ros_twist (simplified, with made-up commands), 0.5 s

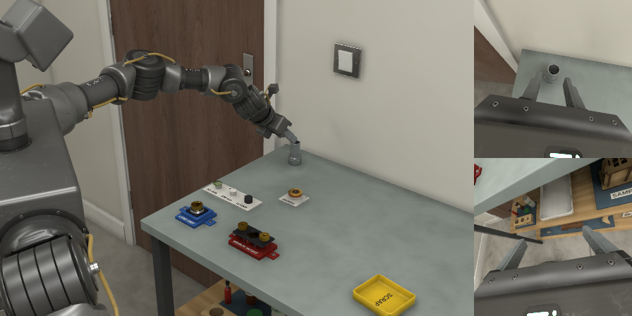R 468 -124 767, 47 57 -68, 54 -79 -29, 110. L 780 540 922, 66 26 -71, 37 -93 0, 42. Base. Camera 74 -933 1699, 31 83 -46, 93 -36 -2

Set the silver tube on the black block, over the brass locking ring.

right_twist: {linear: {x: 0.000, y: 0.000, z: 0.000}, angular: {x: 0.00, y: 0.00, z: 0.00}}
right_gripper: {position: 0.110}
left_twist: {linear: {x: 0.037, y: 0.014, z: -0.041}, angular: {x: 0.00, y: 0.00, z: 0.00}}
left_gripper: {position: 0.042}
cmd_vel: {linear: {x: 0.000, y: 0.000}, angular: {z: 0.000}}
